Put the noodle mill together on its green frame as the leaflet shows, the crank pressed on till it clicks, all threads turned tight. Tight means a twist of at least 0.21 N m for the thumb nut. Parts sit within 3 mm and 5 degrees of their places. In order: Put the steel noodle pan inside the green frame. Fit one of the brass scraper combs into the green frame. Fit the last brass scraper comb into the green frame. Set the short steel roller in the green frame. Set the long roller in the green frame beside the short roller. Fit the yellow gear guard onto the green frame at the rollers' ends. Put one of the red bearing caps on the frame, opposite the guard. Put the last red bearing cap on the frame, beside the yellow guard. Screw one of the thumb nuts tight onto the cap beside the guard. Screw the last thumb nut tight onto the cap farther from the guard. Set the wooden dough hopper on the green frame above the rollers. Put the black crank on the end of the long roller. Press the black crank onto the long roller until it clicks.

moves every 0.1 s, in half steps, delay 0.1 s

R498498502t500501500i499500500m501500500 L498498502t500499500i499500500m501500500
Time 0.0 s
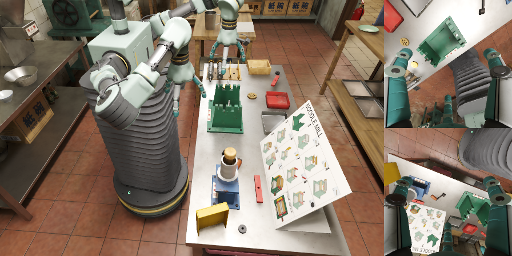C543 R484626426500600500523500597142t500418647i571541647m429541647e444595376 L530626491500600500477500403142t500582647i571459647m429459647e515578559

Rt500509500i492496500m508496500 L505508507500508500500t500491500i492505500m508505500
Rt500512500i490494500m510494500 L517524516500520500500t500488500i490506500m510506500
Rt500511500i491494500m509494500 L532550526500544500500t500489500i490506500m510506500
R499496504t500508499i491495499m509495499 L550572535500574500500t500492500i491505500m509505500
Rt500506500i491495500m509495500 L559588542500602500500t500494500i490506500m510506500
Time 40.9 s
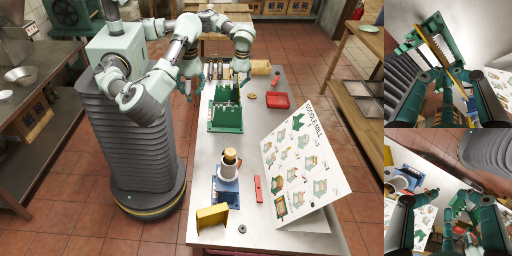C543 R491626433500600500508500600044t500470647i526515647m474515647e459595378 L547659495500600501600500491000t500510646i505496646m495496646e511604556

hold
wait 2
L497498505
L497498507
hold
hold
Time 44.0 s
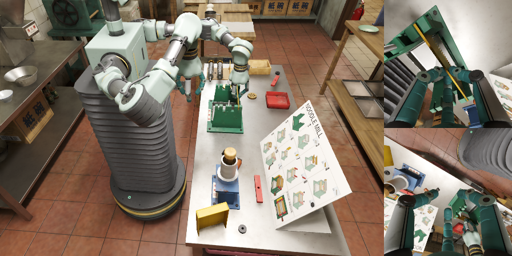C543 R491626433500600500508500600044t500470647i526515647m474515647e459595378 L547675496501600500600499492000t500510646i505496646m495496646e512615557

Lt500502500i502499500m498499500
Lt500503499i503499499m497499499
Lt500507500i508496500m492496500
Lt500508500i509496500m491496500
Lt500503500
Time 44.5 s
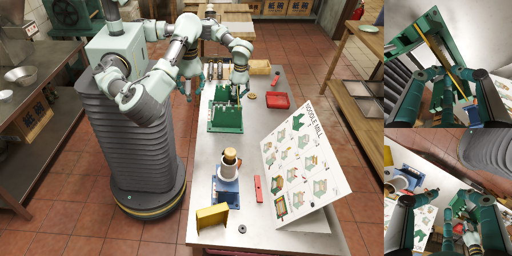C543 R491626433500600500508500600044t500470647i526515647m474515647e459595378 L548675496501600500600499492013t500517646i511493646m489493646e512615557

hold
Lt500499500
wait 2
L497472505t500506500i505497500m495497500
L498446510
L499420536
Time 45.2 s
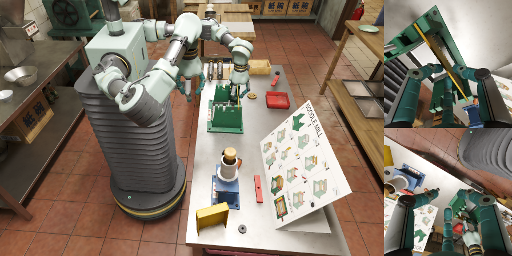C543 R491626433500600500508500600044t500470647i526515647m474515647e459595378 L547675496501600500600499492024t500520646i517490646m483490646e512615557

L500412569
L502428607
L502452633
L502480647
L503498653
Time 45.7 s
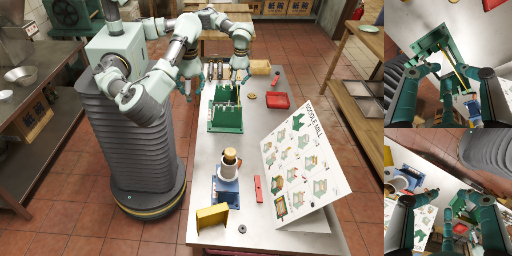C543 R491626433500600500508500600044t500470647i526515647m474515647e459595378 L548661509501600500600499492034t500525646i521487646m479487646e511605569

L505510653
L505518653
L502524651
L502530651e461528603
L502532651500500502500
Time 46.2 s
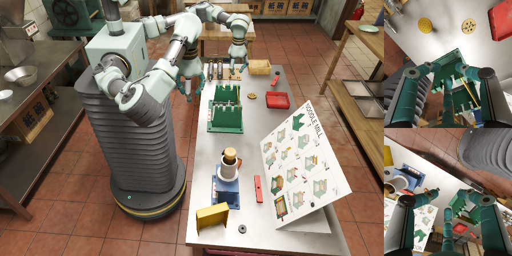C543 R491626433500600500508500600044t500470647i526515647m474515647e459595378 L549663538501600500600499492034t500525646i521487646m479487646e505606594

L504536649
L504538649
L504540647
L502540647
L502542645
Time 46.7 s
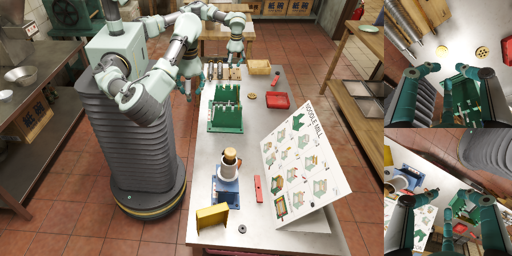C543 R491626434500600500508500600044t500470647i526515647m474515647e459595378 L551670567500600500600500492034t500525646i521487646m479487646e496611612

L501544643
L503544639
L503540627
L502536611
L501528587
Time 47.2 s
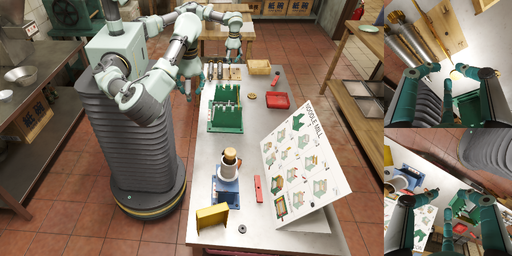C543 R491626434500600500508500600044t500470647i526515647m474515647e459595378 L552679595500600500600500492034t500525646i521487646m479487646e487615624

L500520565
L499510536
hold
hold
L498498500
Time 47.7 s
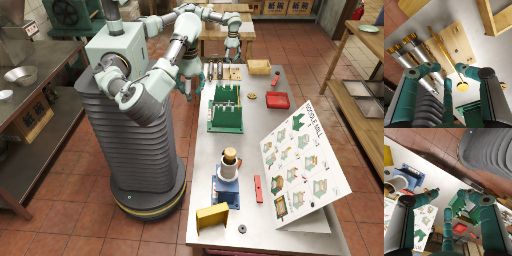C543 R491626434500600500508500600044t500470647i526515647m474515647e459595378 L552683607500600500600500492034t500525646i521487646m479487646e484617627

hold
hold
hold
hold
L497496496
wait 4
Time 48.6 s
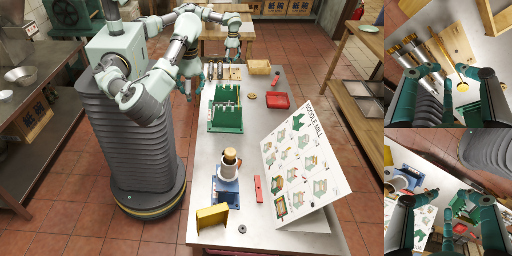C543 R491626434500600500508500600044t500470647i526515647m474515647e459595378 L552683607500600500600500492034t500525646i521487646m479487646e484617627

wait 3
L498518498
L498538500500502500500
L496556501
L498560500
L496560499
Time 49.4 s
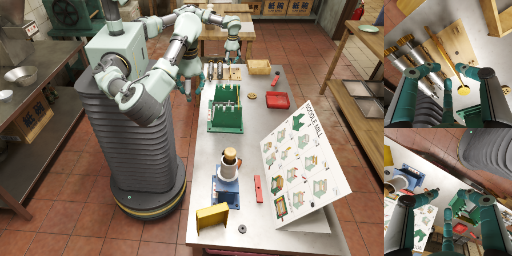C543 R491626434500600500508500600044t500470647i526515647m474515647e459595378 L552689607500600500600500492034t500525646i521487646m479487646e485619626

L498554498
L498538498
hold
hold
Lt500496500i497502500m503502500
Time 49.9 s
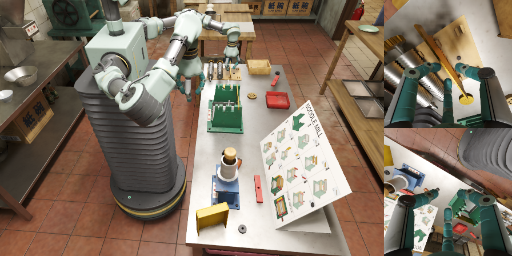C543 R491626434500600500508500600044t500470647i526515647m474515647e459595378 L552698607500600500600500491034t500525646i521487646m479487646e485625625

Lt500495500i496502500
Li496502500m503502500
Lt500495500i496502500m504502500
Lt500495500i496503500m504502500
Lt500495500i496503500m504502500
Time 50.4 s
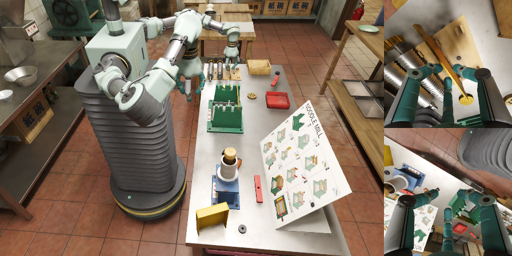C543 R491626434500600500508500600044t500470647i526515647m474515647e459595378 L552698607500600500600500491023t500518646i517490646m483490646e485625625

Lt500495500i496503500m504502500
Lt500495500i496502500m504502500
Lt500495500i496502500m504502500
Lt500495500i496502500m504503500
Lt500501500i496503500m504503500
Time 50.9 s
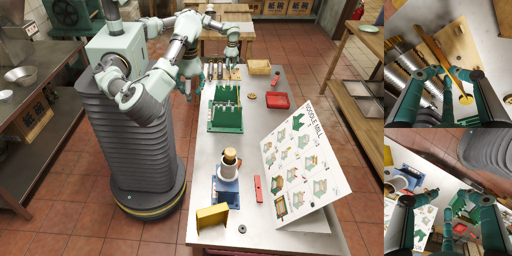C543 R491626434500600500508500600044t500470647i526515647m474515647e459595378 L552698607500600500600500491010t500511647i511493647m488493647e485625625

Lt500501500i495503500m500501500
Li495504499
Li495504499
Lt500489495i488508492m513507493
Lt500479488i478514482m524514483
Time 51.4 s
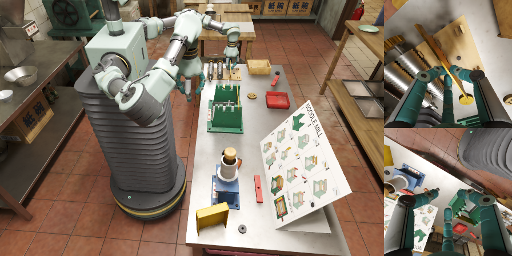C543 R491626434500600500508500600044t500470647i526515647m474515647e459595378 L552698607500600500600500492006t500513647i506495647m489494646e485625625

Lt500473482i472518473m530517475
Li473517474
Li472517474
hold
Lt500475484
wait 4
L496494501
hold
hold
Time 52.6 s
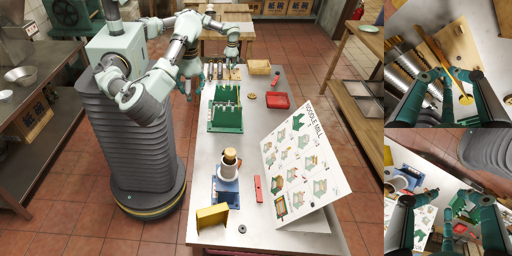C543 R491626434500600500508500600044t500470647i526515647m474515647e459595378 L552698607500600500600500491000t500510646i504496646m494496644e485625625

L498494498
L498494498
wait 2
L495468497
L491442491
L470414472
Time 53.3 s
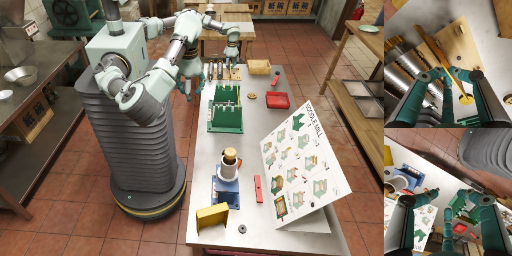C543 R491626434500600500508500600044t500470647i526515647m474515647e459595378 L552698607500600500600500491000t500510646i504496646m494496644e485624625

L446404447
L426404424
L417410405
L416420395
L418426387
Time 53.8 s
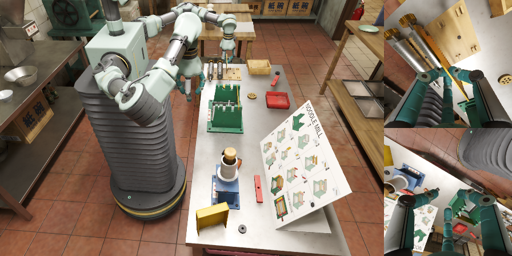C543 R491626434500600500508500600044t500470647i526515647m474515647e459595378 L543681598501600500600499491000t500510646i504496646m494496644e480616630

L422430382
L427432375
L430436373
L438438368
L443442365
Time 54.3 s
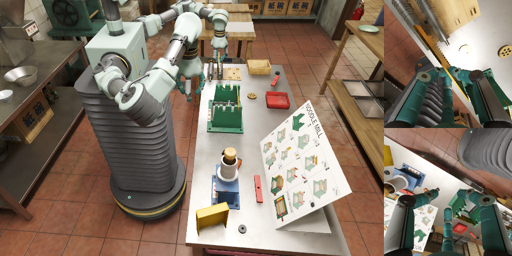C543 R491626434500600500508500600044t500470647i526515647m474515647e459595378 L530669577500600500600500492000t500510646i504496646m494496644e482611628

L451444362
L459446359
L464450356
L474454352
L482458351
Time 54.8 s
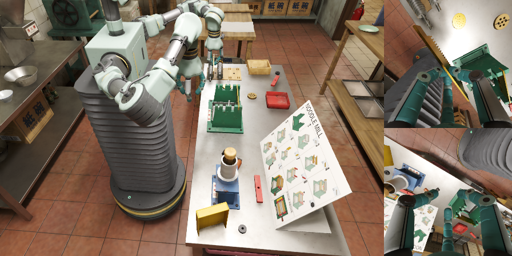C543 R491626434500600500508500600044t500470647i526515647m474515647e459595378 L520658548500600500600500491000t500510646i504496646m494496644e495606613

L492462350
L500470350
L510480351
L521492355
L525510373
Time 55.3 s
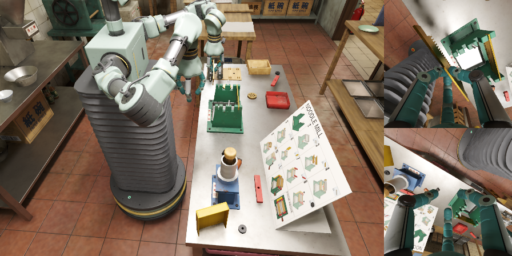C543 R491626433500600500508500600044t500470647i526515647m474515647e459595378 L518651519500600501600500491000t500510646i504496646m494496644e507601587

L527526397
L520538430
L514540459
L506528483
hold
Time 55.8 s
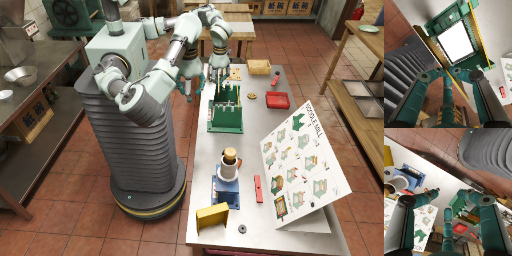C543 R491626433500600500508500600044t500470647i526515647m474515647e459595378 L523655499499600501600501491000t500510646i504496646m494496644e511603567

hold
L498498502
hold
hold
hold
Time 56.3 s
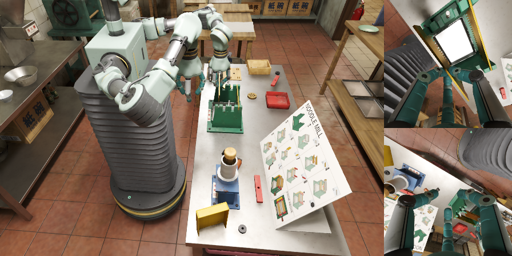C543 R491626433500600500508500600044t500470647i526515647m474515647e459595378 L524659498500600500600500491000t500510646i504496646m494496644e511605567

hold
L497498507
hold
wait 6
L498514502
L500534502498502498500
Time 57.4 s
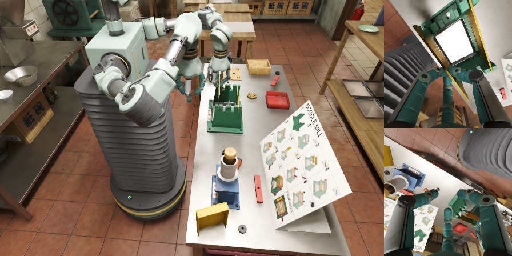C543 R491626433500600500508500600044t500470647i526515647m474515647e459595378 L524659498500600500600500491000t500510646i504496646m494496644e511605567

L500552502
L500558502
L498554502
L496548503
L496540503
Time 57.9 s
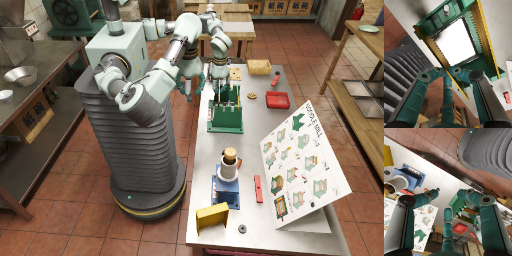C543 R491626433500600500508500600044t500470647i526515647m474515647e459595378 L524669498500600500600500491000t500510646i504496646m494496644e512611568

L496534503
L496522503
hold
hold
hold
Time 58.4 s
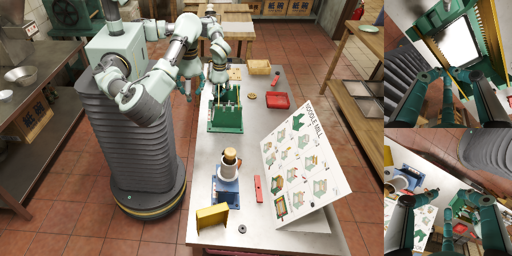C543 R491626433500600500508500600044t500470647i526515647m474515647e459595378 L524675498500600500600500490000t500510646i504496646m494496644e512616568

L498498502t500481489i478514482m522513484
Lt500493497i492505495m508505496
Lt500501500i501500500m499500500
L498500502t500502500i502499500m498499500
Lt500503499i502499499m497499499
Lt500503499i503498499m497498499
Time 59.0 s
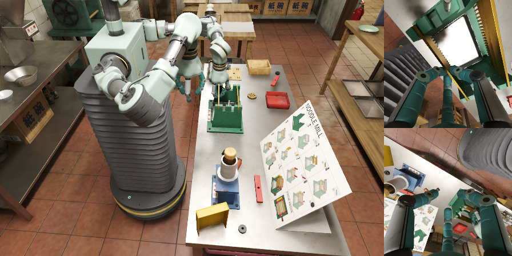C543 R491626433500600500508500600044t500470647i526515647m474515647e459595378 L524675498500600500600499491005t500513647i506494646m492494645e512616568

Lt500507500i510495500m494497501
Lt500505501i512495501m494497502
Li508498501m495498502
Li503500501m497499501
hold
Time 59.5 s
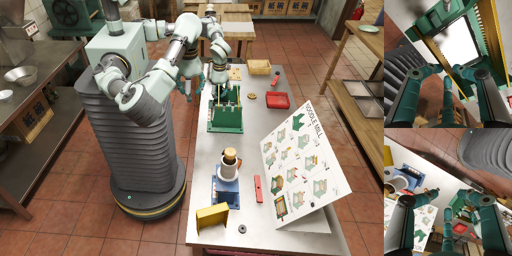C543 R491626433500600500508500600044t500470647i526515647m474515647e459595378 L524675498500600500600499491021t500519647i517490646m485491646e512616568

hold
L499470504t500508500i507496500m492496500
L499444510t500516500i514492500m485491500
L502420538t500520500i518490500m481489500
L503416572m486492500
L506434610
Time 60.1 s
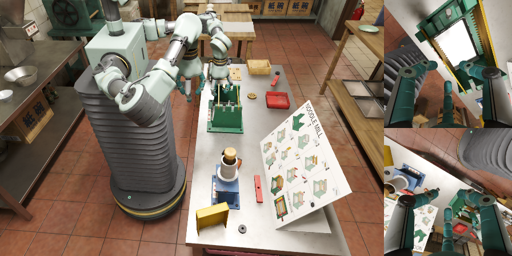C543 R491626433500600500508500600044t500470647i526515647m474515647e459595378 L524667500501600500600499491056t500536647i531483647m469482647e512612569

L508460636
L510488648i501499500
L511506652
L511518652
L511526652
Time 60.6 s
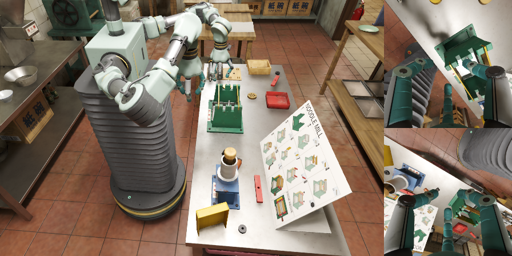C543 R491626434500600500508500600044t500470647i526515647m474515647e459595378 L527662526501600499600499491066t500541647i535480647m465480647e506606591

L511532652
L508536650502498502500
L510540650
L510542648
L510544648
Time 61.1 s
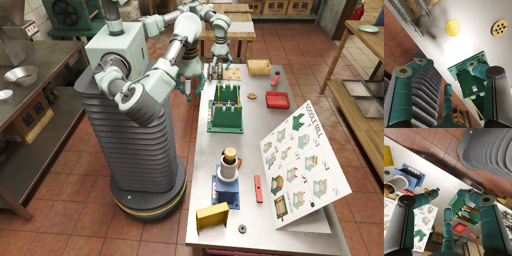C543 R491626434500600500508500600044t500470647i526515647m474515647e459595378 L529668553500600499600500491066t500541647i535480647m465480647e494610614

L510546646
L510548646
L509550644
L509550642
L511550638
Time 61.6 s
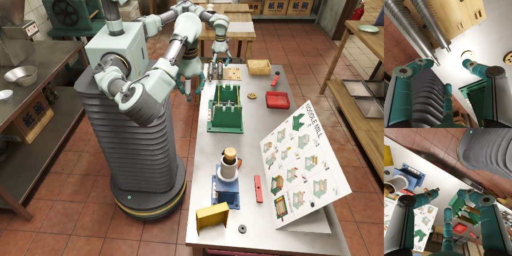C543 R491626434500600500508500600044t500470647i526515647m474515647e459595378 L532677581500600499600500492066t500541647i535480647m465480647e480614630

L509546626
L506542610
L505532586
L504524564
L502512538
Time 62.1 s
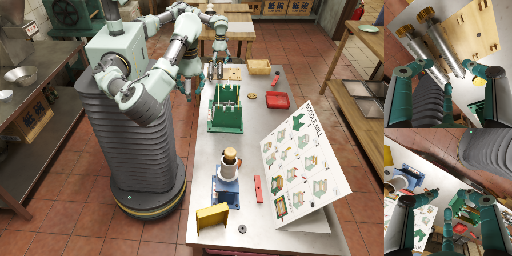C543 R491626434500600500508500600044t500470647i526515647m474515647e459595378 L534687607500600499600500491066t500541647i535480647m464480647e471618637

L499504518500498500500
hold
hold
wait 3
L499496494
hold
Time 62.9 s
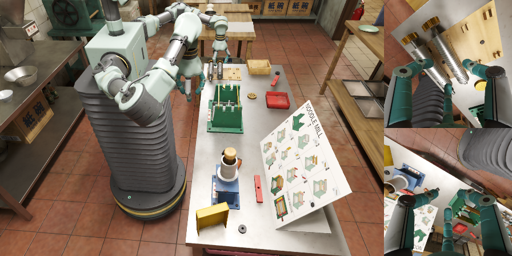C543 R491626434500600500508500600044t500470647i526515647m474515647e459595378 L534689610500600499600500492066t500541647i535480647m464480647e470619638

hold
L497496496
hold
hold
hold
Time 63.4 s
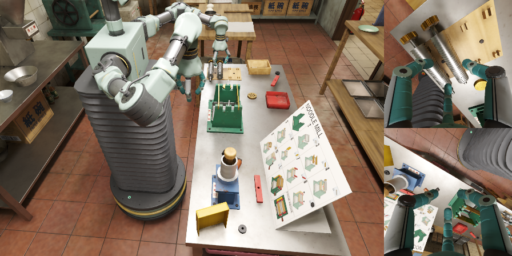C543 R491626434500600500508500600044t500470647i526515647m474515647e459595378 L534689610500600499600500492066t500541647i535480647m464480647e470619638

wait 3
L500518500
L500538500502502500500
L500556500
L500562498
L498560500
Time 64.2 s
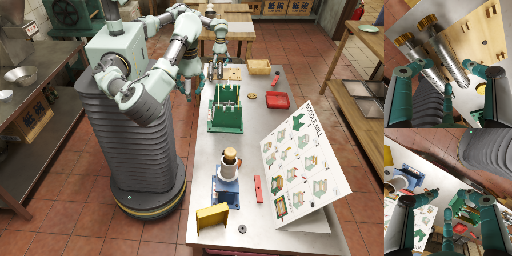C543 R491626434500600500508500600044t500470647i526515647m474515647e459595378 L534694610500600500600500492066t500541647i535480647m464480647e471621637

L498554498
L498536498500500498500
L498520498
hold
hold
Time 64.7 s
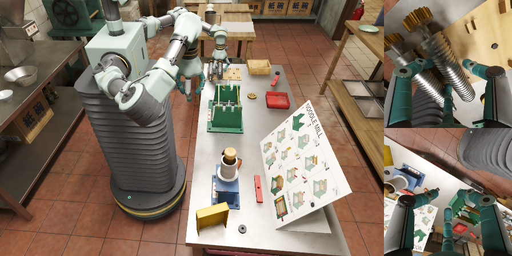C543 R491626434500600500508500600044t500470647i526515647m474515647e459595378 L534703610500600500600500491066t500541647i535480647m464480647e472625636

hold
Lt500495500i496502500m504502500
Lt500487500i489506500m510506500
Lt500487500i489506500m510506500
Lt500493500i489506500m510506500
Lt500501499i489508500m498500500
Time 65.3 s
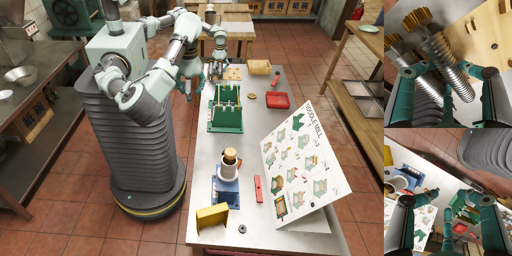C543 R491626434500600500508500600044t500470647i526515647m474515647e459595378 L535703610500600500600500491051t500533648i528482647m472482647e472625636

Lt500495498i494506499m501502499
Lt500478492i482513490m520513491
Lt500463483i468522476m537523476
Lt500454473i460528462m543527464
Lt500454472i470528471m530527473
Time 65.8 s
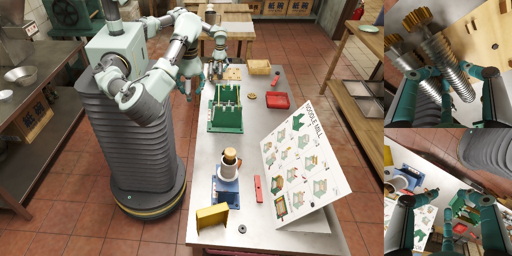C543 R491626434500600500508500600044t500470647i526515647m474515647e459595378 L535704610500600500600500491029t500533647i509485641m490485641e472625636

Lt500455474i477524475m523524477
hold
Lm522524477
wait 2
L496466499
L497438494
L500404470
L503380439
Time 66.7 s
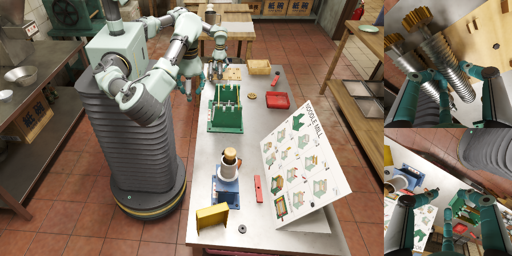C543 R491626434500600500508500600044t500470647i526515647m474515647e459595378 L534703610499600500600501492027t500533647i506485640m495485639e471625637

L502370405
L503376384
L503388372
L503400368
L502408364500500498500
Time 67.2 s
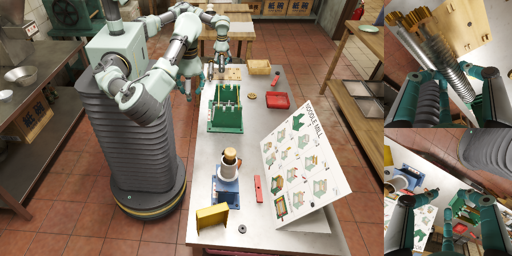C543 R491626434500600500508500600044t500470647i526515647m474515647e459595378 L535682594500600500600500491027t500533647i506485640m495485639e477617633

L502410362499500496500
L499414361499500490500
L499416359498500484500
L499418359499500478500
L499422357498500474500
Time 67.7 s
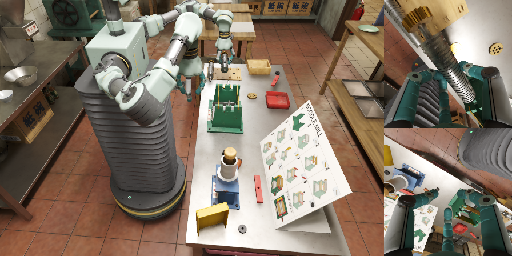C543 R491626434500600500508500600044t500470647i526515647m474515647e459595378 L536667567503600500600497491027t500533647i506485640m495485639e489610621

L498426355498500470500
L498430353495500468500
L498438353495500468500
L498444351495500468500
L498454349497500468500
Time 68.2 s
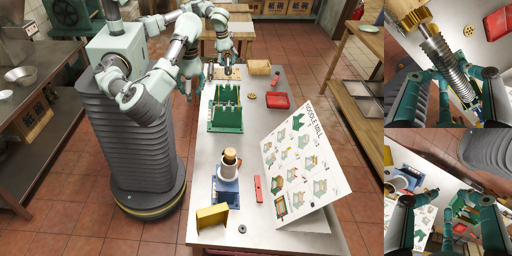C543 R491626434500600500508500600044t500470647i526515647m474515647e459595378 L537656542519598499598481492027t500532647i506485640m495485639e499604605

L497464347497500466500
L498486351497500466500
L497510359495500468500
L497538385496500470500
L496558418496502474500
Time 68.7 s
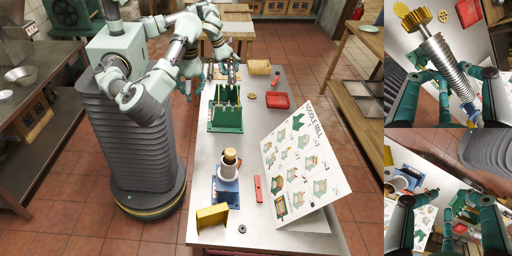C543 R491626433500600500508500600044t500470647i526515647m474515647e459595378 L538650513539592498592461492028t500532647i505484640m495484639e508600581

L495560452497502480500e513538452
L495550479498502486500e506522475
L495530495e502508488
Le501502494
hold
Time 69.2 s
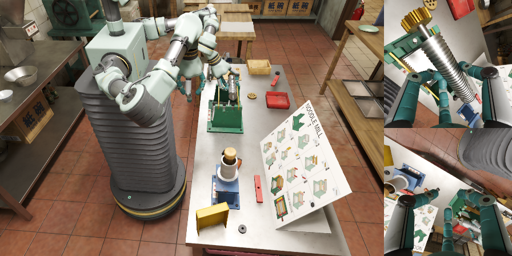C543 R491626433500600500508500600044t500470647i526515647m474515647e459595378 L539663498552585496585448492028t500531647i505484640m495483640e511606571

hold
hold
hold
hold
hold
L495488507
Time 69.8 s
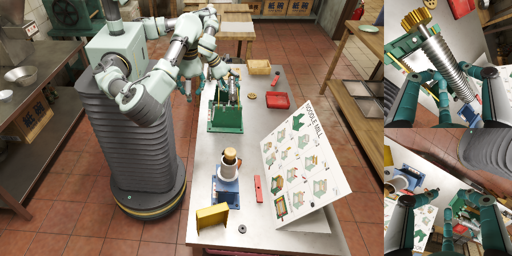C543 R491626433500600500508500600044t500470647i526515647m474515647e459595378 L539664498552585496585448492028t500531647i505484640m495483640e511606571

hold
L495488507
hold
hold
hold
hold
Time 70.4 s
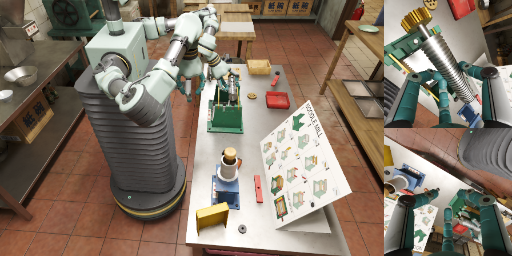C543 R491626433500600500508500600044t500470647i526515647m474515647e459595378 L539664499552585496585448492028t500531647i505484640m495483640e511606571

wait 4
L494488501
hold
hold
L496504501500498498500
L498518498
L498530498501498496500e502516488
L498530498e502512486
L498524498e502506486
L496520501e501500492
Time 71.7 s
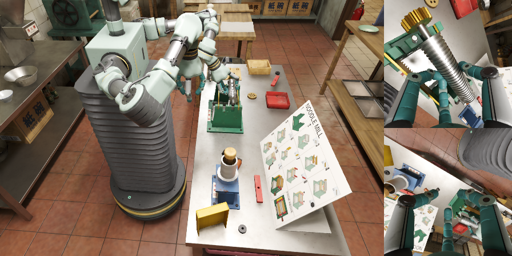C543 R491626433500600500508500600044t500470647i526515647m474515647e459595378 L539669498553585497584447493028t500531647i505484640m495483640e511609570

L496518501e501502494
L494518503e501512494
L494508503e501512494
Le500506500
L494494503
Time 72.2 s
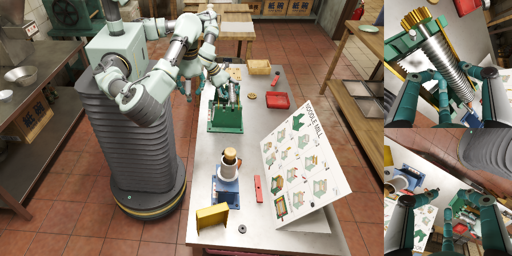C543 R491626433500600500508500600044t500470647i526515647m474515647e459595378 L540674498554584497584446493028t500531647i505484640m495483640e511610568

hold
hold
hold
Lt500462479i481524480m517524482
Lt500468484i486521487m512521488
